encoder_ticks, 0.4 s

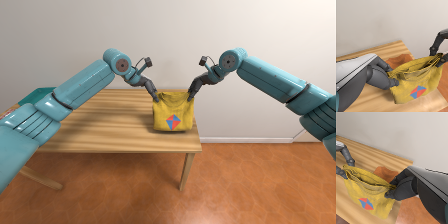R joints 92 32 -71 77 83 -69 55, 619 -97 205, -27 49 -83, 96 4 -29, 2, tips 15 36 126, 21 53 126, 6 54 127. L joints 84 24 -59 80 68 -77 65, 613 52 204, -23 -51 -83, -96 -4 29, 2, tips 15 -37 125, 21 -53 126, 6 -54 126. Torso joints 251. Base. Head 0 43. Camera 174 0 530, 73 0 -68, 0 -100 0
3089,2409,1237,2927,2991,1261,2669,2,15,36,126,21,53,126,6,54,127,3002,2323,1372,2964,2821,1173,2787,2,15,-37,125,21,-53,126,6,-54,126,251,0,0,2048,2049,2538

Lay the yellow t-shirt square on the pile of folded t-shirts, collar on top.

3095,2342,1241,2779,3028,1231,2592,0,20,81,102,18,26,112,5,38,118,3020,2270,1373,2827,2852,1164,2722,0,21,-79,103,19,-27,111,5,-38,117,251,0,0,2048,2049,2538
